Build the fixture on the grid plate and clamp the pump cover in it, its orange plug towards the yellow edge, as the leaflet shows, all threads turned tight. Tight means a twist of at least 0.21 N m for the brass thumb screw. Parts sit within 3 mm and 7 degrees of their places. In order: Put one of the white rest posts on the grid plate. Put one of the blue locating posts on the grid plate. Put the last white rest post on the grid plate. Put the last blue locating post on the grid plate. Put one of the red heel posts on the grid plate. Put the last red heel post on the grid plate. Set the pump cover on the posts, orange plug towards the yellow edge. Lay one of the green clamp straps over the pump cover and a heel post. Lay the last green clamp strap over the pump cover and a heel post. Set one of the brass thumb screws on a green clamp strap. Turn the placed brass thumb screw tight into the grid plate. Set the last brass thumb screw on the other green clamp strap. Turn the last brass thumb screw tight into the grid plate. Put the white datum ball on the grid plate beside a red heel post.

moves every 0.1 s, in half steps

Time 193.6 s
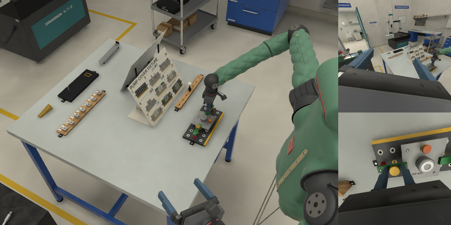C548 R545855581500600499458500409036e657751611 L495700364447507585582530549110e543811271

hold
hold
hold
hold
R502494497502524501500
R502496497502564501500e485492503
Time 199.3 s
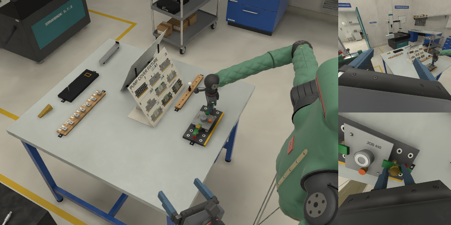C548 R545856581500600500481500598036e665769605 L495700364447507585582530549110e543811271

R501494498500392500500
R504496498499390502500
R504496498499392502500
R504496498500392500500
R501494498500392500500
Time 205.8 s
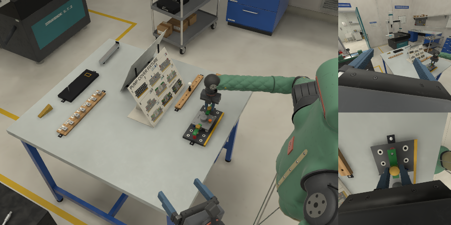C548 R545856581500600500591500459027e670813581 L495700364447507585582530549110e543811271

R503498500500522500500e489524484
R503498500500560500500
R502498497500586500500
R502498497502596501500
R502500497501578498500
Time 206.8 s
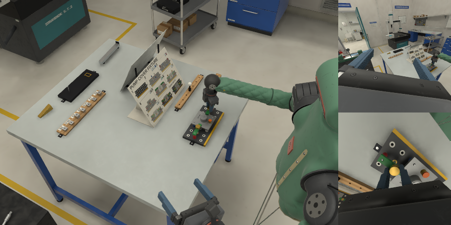C548 R545856581500600500537500407027e667831566 L495700364447507585582530549110e543811271

hold
hold
hold
hold
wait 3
R502498501
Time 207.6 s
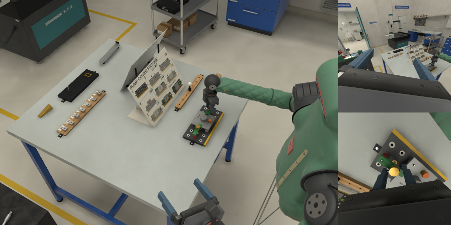C548 R545856581500600500537500407040e667831566 L495700364447507585582530549110e543811271

hold
hold
hold
R501496498500458500500
R501496498500416500500
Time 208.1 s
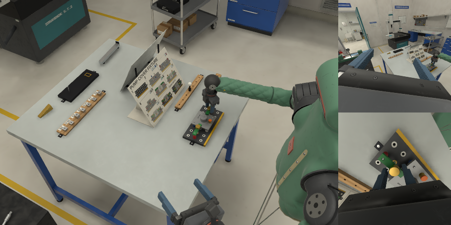C548 R545856581500600500556500417040e668828569 L495700364447507585582530549110e543811271

R502496501500398500500
R503498500500406500500
R503496500500440500500
hold
hold
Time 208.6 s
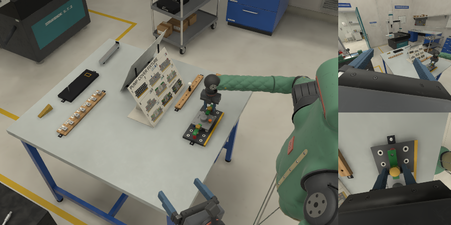C548 R545857582500600500591500459040e670813582 L495700364447507585582530549110e543811271

hold
R501496498500500500500
R501496498500500500460
hold
hold
hold
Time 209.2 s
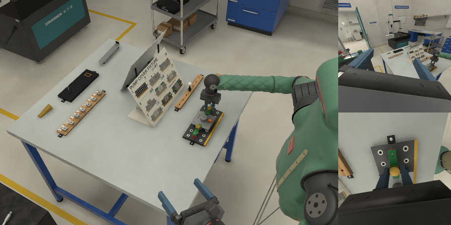C548 R545856582500600500591500459027e670813582 L495700364447507585582530549110e543811271

hold
hold
R501496498500508500500
R501496498500546500500e489544469
R501498498502588501500
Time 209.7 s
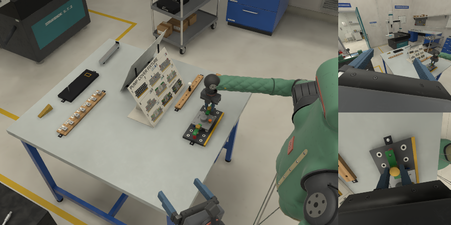C548 R545856582500600500580499440028e670816579 L495700364447507585582530549110e543811271

R501498498502608501500
R501498498500602500500
R501498498500566500500
R501498498500526500500
hold
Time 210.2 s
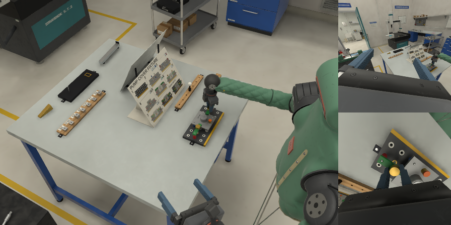C548 R545856581500600500533500405027e666832565 L494700364447507585582530549110e543811271

hold
R503498500500510500500
R501498498500518500500
R501498498500514500500
hold
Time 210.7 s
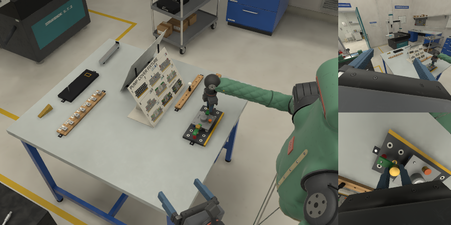C548 R545856581500600500525500403027e665834563 L495700364447507585582530549110e543811271

hold
hold
R501498498500502500513
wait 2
R503498500
hold
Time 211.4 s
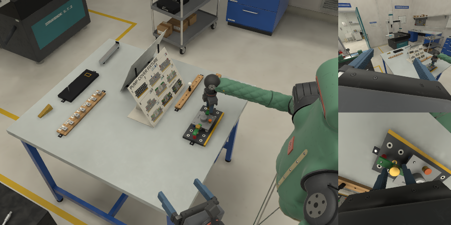C548 R545856581500600500524500403040e665834563 L495700364447507585582530549110e543811271

hold
hold
R500482500500496500500
R502470501501492498500
R501468511505482496500e495456552
R500472520508472493500e502426580
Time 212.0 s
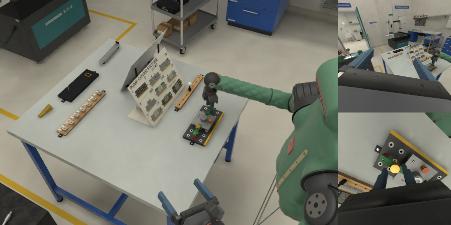C548 R545852582501600502531501405040e665830568 L495700364447507585582530549110e543811271

R499478527508466493500e499422577
R500486533508464493500e498416574
R499490534508464493500e497406576
R497492533508464493500e492420562
R497494533508464493500
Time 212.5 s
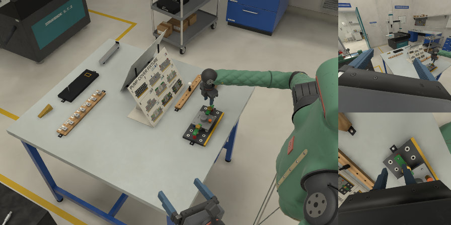C548 R544849590506599510558504418040e666807588 L495700364447507585582530549110e543811271

R497494533508464493500
R497494533508464493500
R497496533508464493500
R496496535508464493500
R494496534508464493500
